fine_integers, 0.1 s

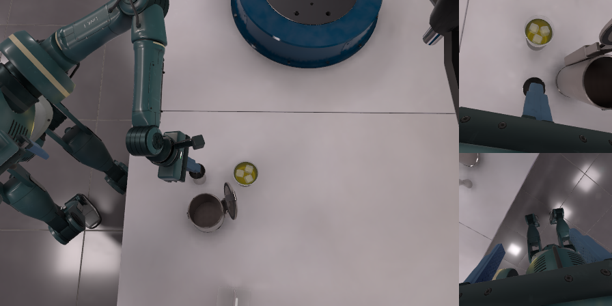R 290 43 328, 3 2 -100, 2 -100 -2, 110. L 473 322 121, 33 27 -91, 65 -76 1, 0. Camera 695 222 1054, -19 20 -96, 70 71 0
29025,4275,32848,-31226,-305,-479,11000,47289,32178,12065,-27551,-10237,-6183,0

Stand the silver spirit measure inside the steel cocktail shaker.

30686,5006,31337,-30653,-1240,-1791,11000,47496,32253,10064,-27541,-10228,-6200,31
